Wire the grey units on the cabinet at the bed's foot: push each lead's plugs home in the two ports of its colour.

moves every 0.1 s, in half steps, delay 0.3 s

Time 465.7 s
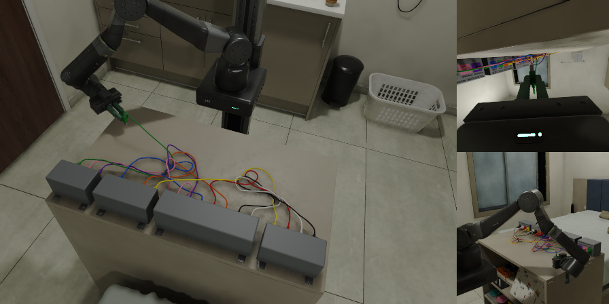C547 R417709477573518434567501575012e427619523

hold
hold
hold
R504500501505502505500
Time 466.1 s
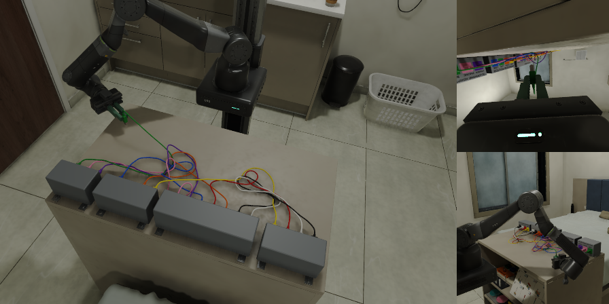C547 R417709477573516433568500573012e426620524

R508502502509502511500
R510504503518498517500
R510508501529492524500
R512512501538486527500
R512514501547484525500
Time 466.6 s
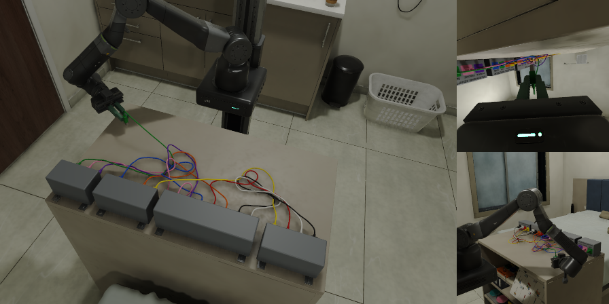C547 R418709478571523434568500573012e427617524

R512514503555482519500
R512514503560482515500
R512516501560484508500
R512514501560486502500
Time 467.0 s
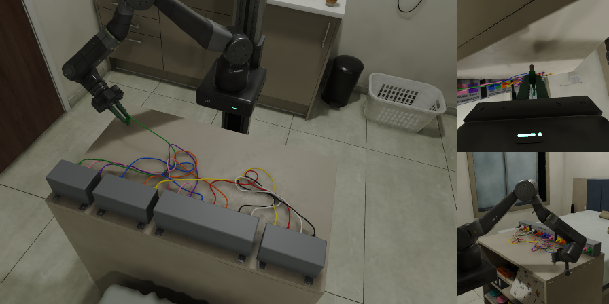C547 R420712478570555454561488578012e436607518

R510512503555490494500
R508508502546494492500
R507506504533496493500
R506506502520498495500
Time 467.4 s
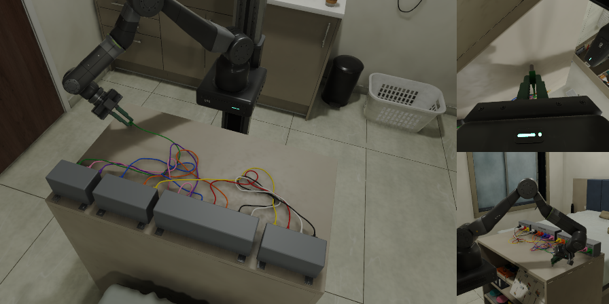C547 R422716478571570492553455572012e443607506

R504504501509500496500
R504500501502500499500
hold
hold
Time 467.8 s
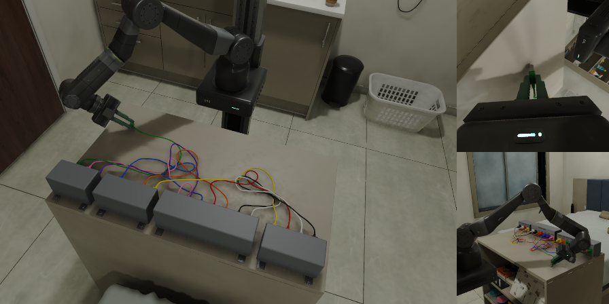C547 R423717478574567509549437561012e442613498

hold
R501500502500500500510
R501500502500500500508
hold
hold
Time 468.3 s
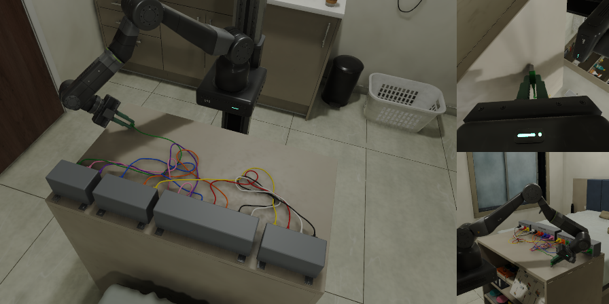C547 R423717478574566509548437561012e442614498

R498492501
R486482505
R484480504503506511500
R491486502506518531500
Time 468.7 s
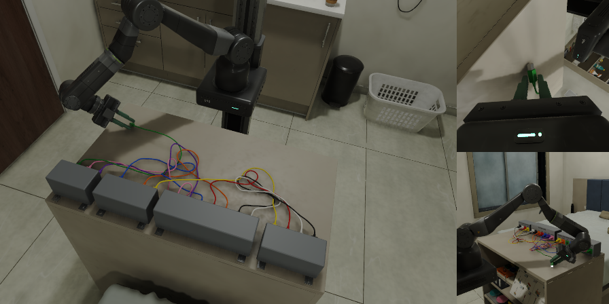C547 R423718478574566510548437561020e442614498

R501490498508528546509
R505494497510530553500
R505498495514526554500
R505498495516524554500
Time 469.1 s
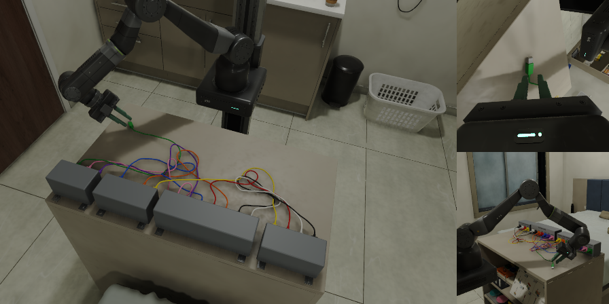C547 R420714479564577505563444553020e445608500

R507498496516522554500
R507498496519518553500
R505498495518514547500
R505498497515510537500
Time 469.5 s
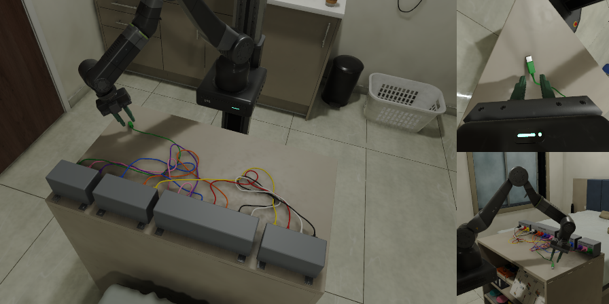C547 R421714478529596505590471533029e460592503

R506498500510506524500
hold
R502500501501500502500
hold
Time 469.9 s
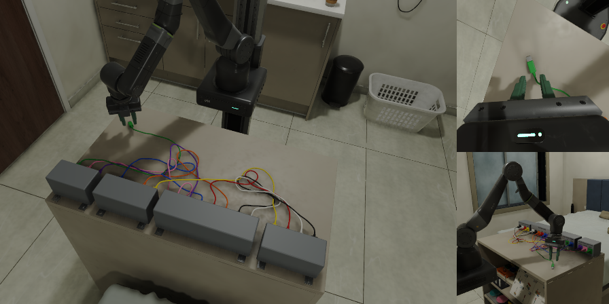C547 R422714477499599516598498522029e472586500

hold
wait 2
R497490518485480496500
R494486529471462492500
R496504528475468493500
